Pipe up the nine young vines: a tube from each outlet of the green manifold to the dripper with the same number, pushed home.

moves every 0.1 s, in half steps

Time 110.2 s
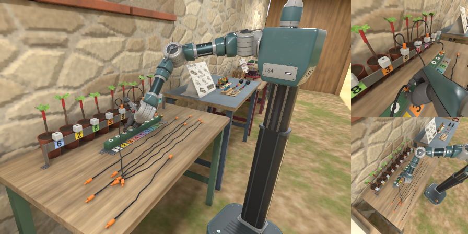C522 R438621509438579504507500600001t515536625i516559626m507545563r490543556l478541551e500526527

Rt502512496i501489496
Rt502514496i501487496
Rt502515495i502485495
Rt503517494i503484494
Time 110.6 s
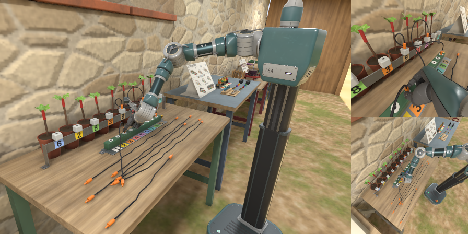C522 R438622509438579504508500600000t515537625i516559626m507545563r490543556l478541551e500527526

Rt502518493i503481493
Rt503523491i504477490
R504502499t504529487i505472487
Ri506471486
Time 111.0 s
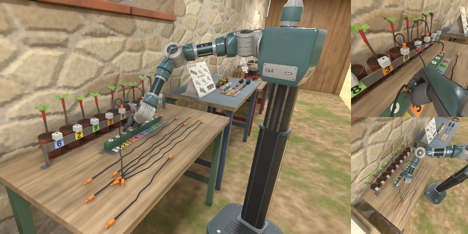C522 R438622509438579504508500600000t515537624i516558626m507545563r490543556l478541551e500527526

R504506499t504530486
R504508499
R506510499t504529487
R506512499
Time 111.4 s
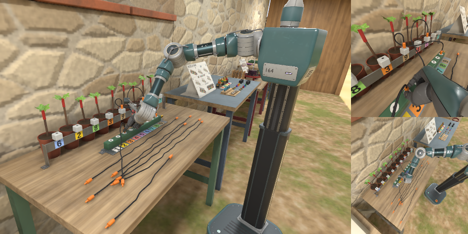C522 R439622509438578504508500600000t515537624i516558626m507545563r490543556l478541551e501527526

hold
hold
R502502500
R500498500
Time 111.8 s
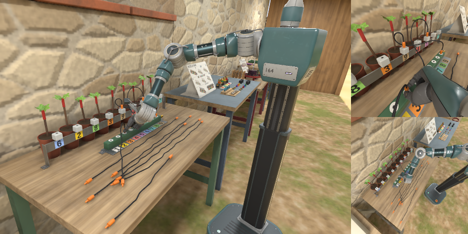C522 R439623509438578504508500600000t515537624i516558626m507545563r490543556l478541551e501527526

hold
hold
hold
hold
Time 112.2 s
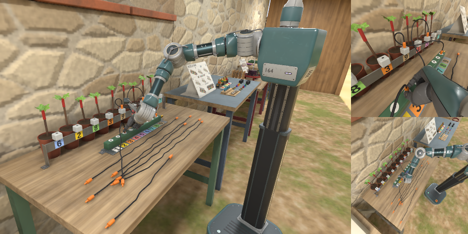C522 R438623509438579504508500600000t515537624i516558626m507545563r490543556l478541551e501527526

R504498499500500498500t502515495i503485495
Rt501500500i500499500
R502496500499500496500t500499500i500501500
R500494500500500492500t500499500i499501500
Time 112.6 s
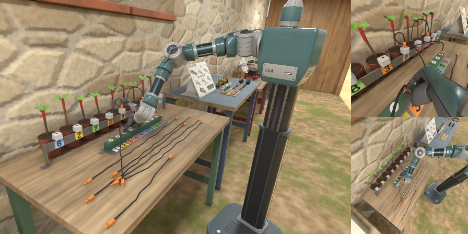C522 R438622509440580504507500600002t515535625i516560627m507545563r490543556l478541551e501527526

R498488500497500478500t500499499i500502499
R496482501496500462500t500498499i499502499
R493476504497500447500t500494500i499506499m500498503r500500503l500500502
R491476504496500442500t500493500i499504500m500498505r500499504l500499503
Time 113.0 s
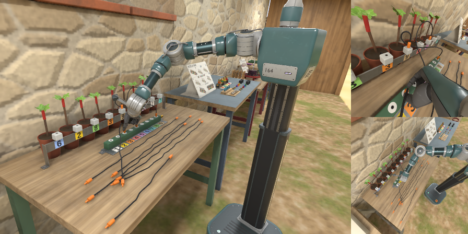C522 R438619510466594503508500600007t515531624i515564626m507544564r490543557l478541552e500524527

R490482502496500444500t501496500i500502500m500499507r500498507l501498506
R494488501496500452500t500499500m500500504l500499503
R500494500498498470500r500500504
Rt500501500m499500502r500500502l500500502
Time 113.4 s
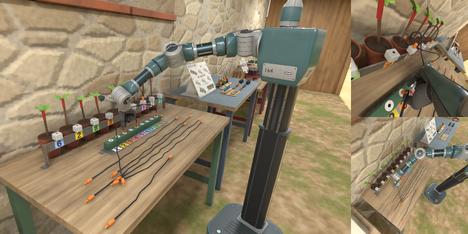C522 R437618510495600500507500600010t515529624i515565626m507543569r490541563l478540556e500526521

Rr500500502
Rm500500502
Rm500500502r500500502l501500502
Rm500500502r500499501
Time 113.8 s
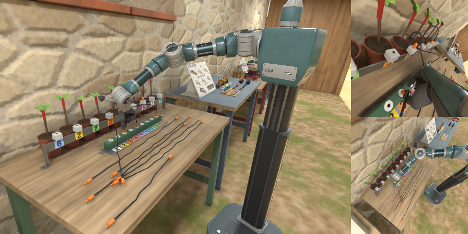C522 R437618510494600500507500600010t515529624i515565626m506543572r490541565l479540558e500526521

R502498500t500505500i500494500m500501503
R500498500
Ri500494500
R502498500t500504500i501493500
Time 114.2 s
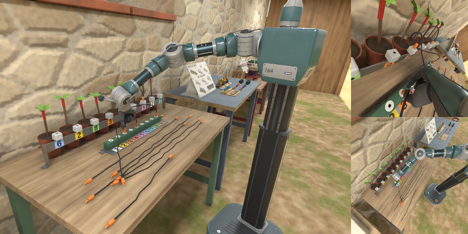C522 R437618510494600500507500600003t515533624i516559626m506544574r490540566l479540559e500526520

Rt501504500i501494500
Rt500504500i501493499
R504498499t500505500i501493499
R504500499t500505500
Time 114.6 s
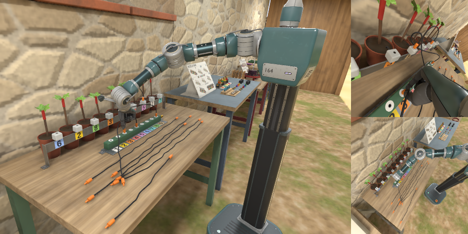C522 R437618510494600500507500600000t515537625i516554626m506544574r490540566l479540559e500526520

R504504499t500505500i501494499
R504512499t500502499i500497499
R504514499t500508497i501491497m500500499
Rt501511497i502489497m500500497r500501498l500500498
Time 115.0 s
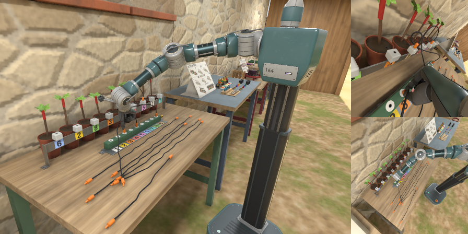C522 R437618510494600501507500600000t515536625i517552626m506544574r490540566l479540559e500527519

R504512499r500500497
Rm500500497l500500497
Rt500510497m500500497r500500497
R506512501m500500497l500501498
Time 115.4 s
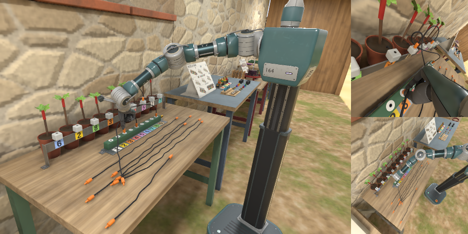C522 R436619509494600500507500600000t516538625i517553626m506544570r490540562l479540556e500527519

Rm500500497r500501498l500501498
Rr500501498
R506512501
R509516502
R511520502
R513524501
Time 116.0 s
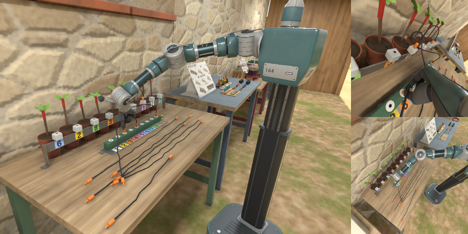C522 R437619510494600500507500600000t516538625i517553626m506544567r490541560l478541554e500527519

R510526500
R510528500
R508522498
hold
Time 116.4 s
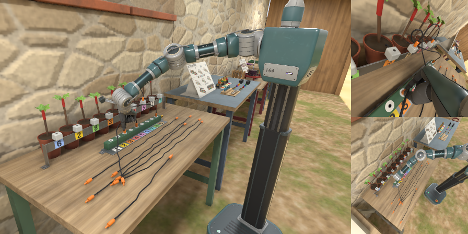C522 R437620510493600501508500600000t516538625i517553626m506544567r490541560l478541554e500528519

R508514498
R506496499
R506490501
R506492501
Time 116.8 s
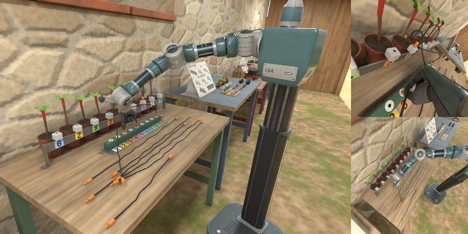C522 R437620510494600500507500600000t516538625i517553626m506544567r490541560l478541554e500527520

Rt500511497i501488496
R506494501m500500498r500501498l500500499
Rt500508498i501491497
Rm500500499r500501499
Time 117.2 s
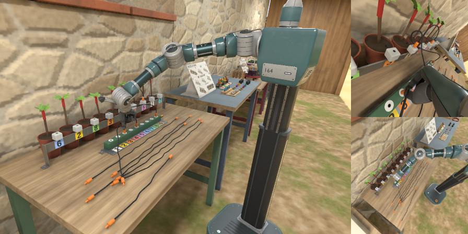C522 R437619510494600500507500600000t515537625i516553626m507544566r490542558l478541553e500526521

Rt500507498i501493498m500500501l501500500
R506498501498500500500t500501499i500500499m500500504r500499503l501499502
R504494499t500494499i499509500m500500506r500499504l501498503
R506486501t500492499i498513500m500500506r500500504l500499503
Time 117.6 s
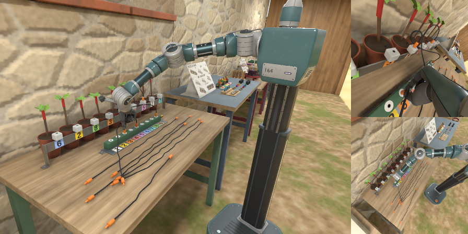C522 R437619510494600500507501600000t515535625i516556626m507544570r490541561l479539556e500526521

R508474498500504500500t500492499i499513498m500500505r500500504
R508464498500508498500t500493500i499507499m500500502r500500502l500500502
R513460493499518496500m500500501r500500502
R520462490499530494500t500499500r500500502l500500502
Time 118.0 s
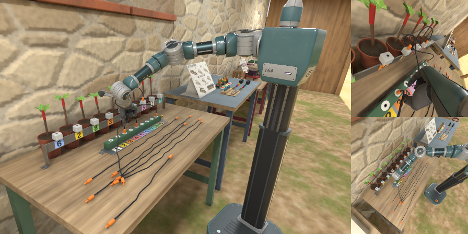C522 R439612509496600500516501599013t515527624i515565625m507544574r490541564l479539558e499523523

R529466484498542490500t500502500l500500502
R539474480498554488500i500499500r500499501
R543480479495562487500
R545482480493564487500
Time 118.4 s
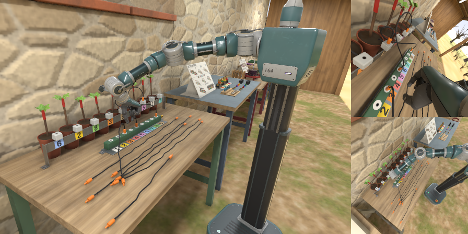C522 R447607505504600497553501585010t515529624i515565625m507544574r490540566l478539559e499524519

R545482480492566489500
R547480480492566489500
R547482482490564490500
R547484482486564491500
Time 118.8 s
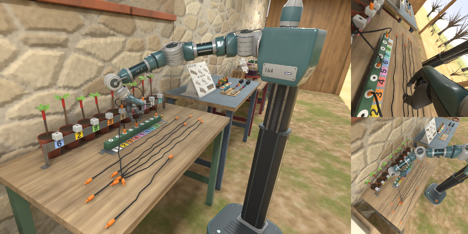C522 R455604501507599489583500556010t515529624i515564625m507544574r490540566l478539560e499524522

R549488482481562490500
R551492481478562490500
R551498481472560494500e520488584
R551502481468560494500e529486592
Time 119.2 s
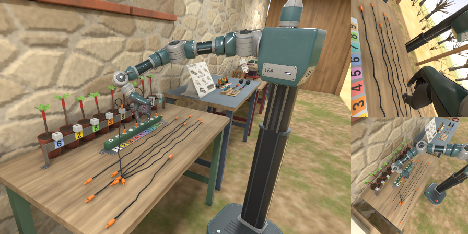C522 R465602495504595468599499510010t515529624i515564625m507544574r490540566l478539560e503523538

R553504481465558497500
R553506481464558501500
R555506480464558505500
R557506478465558509500
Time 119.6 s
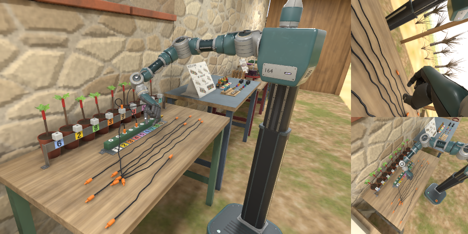C522 R474603491489586450597498474010t515529624i515564625m507544574r490540566l478539560e511518558

R553506479468554511500
R547506482472548514500
R538506486480538512500
R527504490486526511500
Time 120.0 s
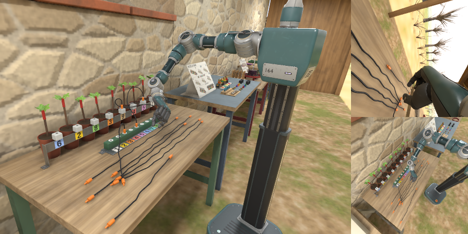C522 R482604486462572442581496441010t515529624i515564625m507544574r490540566l478539560e519512569

R518504496493516508500
R510502500496506503500
hold
hold
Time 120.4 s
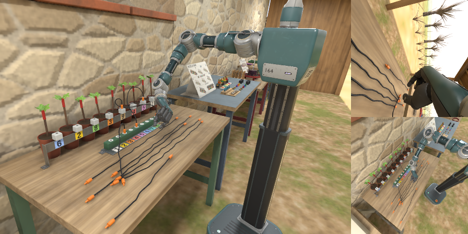C522 R483605486458570442578496438010t515529624i515564625m507544574r490540566l478539560e520511570

hold
B504501500
B513504500
B523507500
B533509500
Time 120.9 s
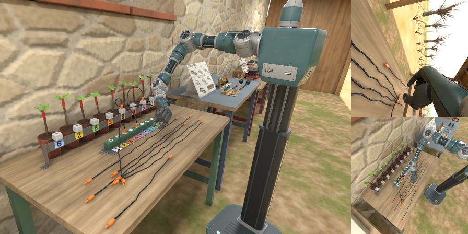C522 R482604483457570442578496438010t515529624i515564625m507544574r490540566l478539560e518511566

B541511500
B547513500
B552515500
B555516500
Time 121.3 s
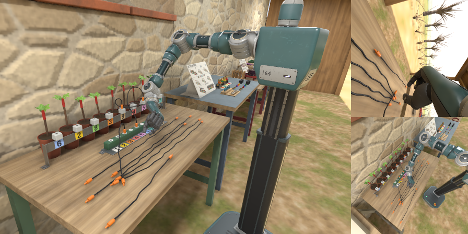C522 R472605465458570442578496438010t515529624i515564625m507544574r490540566l478539560e508511549

B557517500
B558517500
B557516500
B554515500
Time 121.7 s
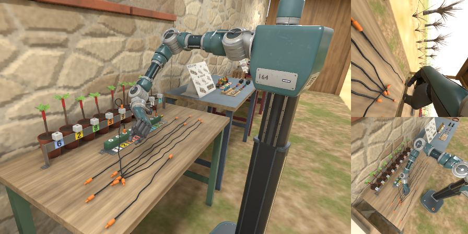C522 R460605443458570442578496438010t515529624i515564625m507544574r490540566l478539560e497511527

B549514500
B543512500
B536510500
B527508500
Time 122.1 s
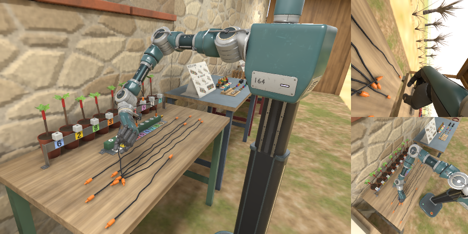C522 R451605426458570442578496438010t515529624i515564625m507544574r490540566l478539560e487510510

B518506500
B509503500
R504498501
hold
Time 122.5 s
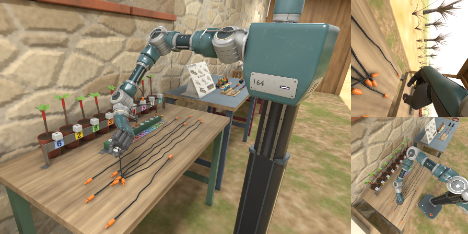C522 R448605421458570442578496438010t515529624i515564625m507544574r490540566l478539560e485510505

hold
hold
hold
hold
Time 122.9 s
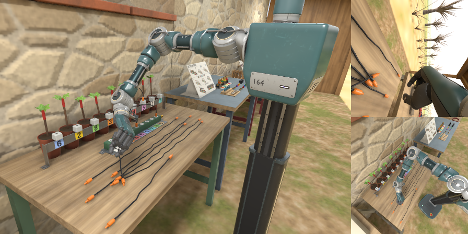C522 R448605421458570442578496438010t515529624i515564625m507544574r490540566l478539560e485511505

hold
hold
hold
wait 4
R504500499i500501500
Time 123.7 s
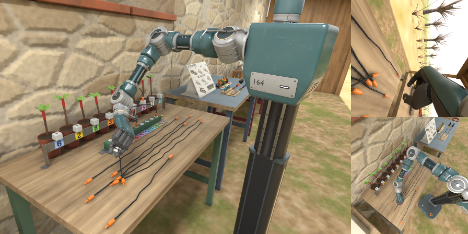C522 R448605421458570442578496438010t515529624i515564625m507544574r490540566l478539560e485511505

R504512499t500504500i500496500
R504528499500502500500
R504554501500504500500t500504500
R506574501500504500500t500504500i500496500
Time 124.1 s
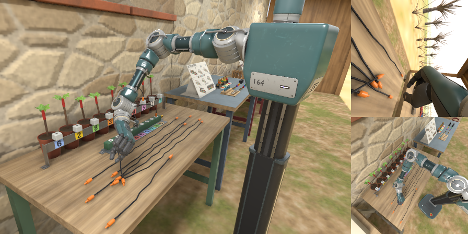C522 R448611421457570443578496437005t515533624i515561625m507544574r490540566l478539560e483514503

R506584501500504502500t500504500i500496500
R504584499502506502500t500501500i500499500
R504570501t501505499i501495499r500500499l501500499
R504554501500504500500t500501500i500498500r499500500l501500500
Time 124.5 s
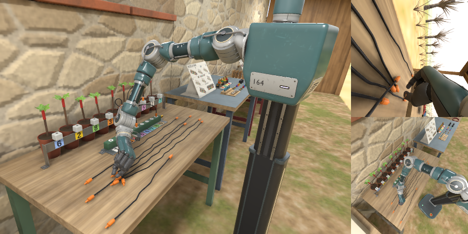C522 R449629421455570445575497434000t515537624i516557625m507544574r490540565l479539559e480524496

R504536501t500502499i500497499
R504524499t500506498i501495498m500500498r500500499l500500499
R502514500t499500500i500499500m500500501r500500501l500500501
R504508499t500503499i500497499m500500499r500500499l500500499
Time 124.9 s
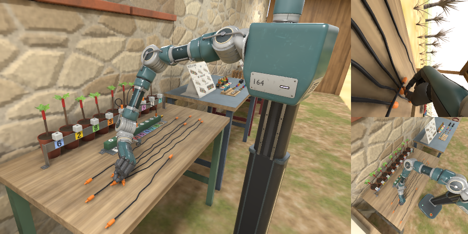C522 R449634421455570445575496434000t515539623i516554624m507544573r490540566l479539559e479529494

R502504500t501506498i501494498m500500497r500500497l500500498
Rt501504499i501496499r500500497l501500497
R502500500m500500497r500500497
Rm500500497r500500497l501501498
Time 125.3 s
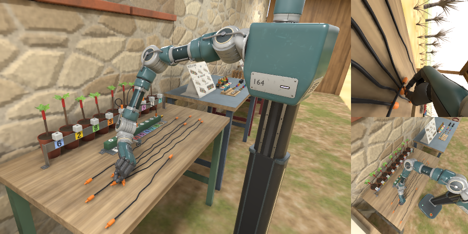C522 R449634421455570445575496434000t515540623i517553624m507544570r490540563l479539557e479529494

Rm500500497l500501498
Ri500496499m500500497r500501498
R497500496r500501498l500501498
R494500491
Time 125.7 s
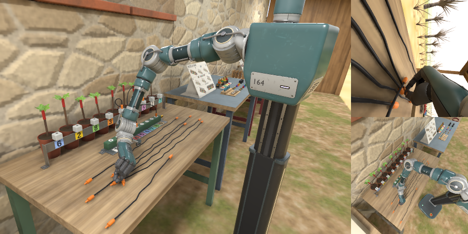C522 R449634421455570445575496434000t515540623i517553625m507544567r490541560l479540554e479529494

R488500484t501504499m500500499r500501498
R487500478t500503499i500498499
R484500475t500501500i500499500r500501500
R485498477m500500501r500500501l500500501
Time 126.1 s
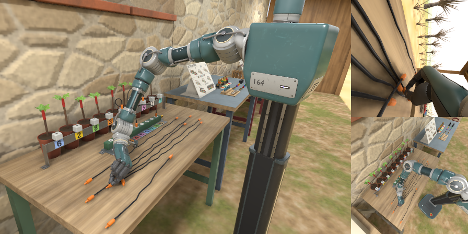C522 R445634417455570445575496434000t515540623i516553625m507544566r490542559l479541553e478531491

R488492480t501500500i500501500m500500502r500500502l500499502
R493482487m500500503r500499502
R499464494500496500500t501500500m500500503r500499502l501499502
R504450501502490500500t500497501i500503501m499500505r500499505l501499504
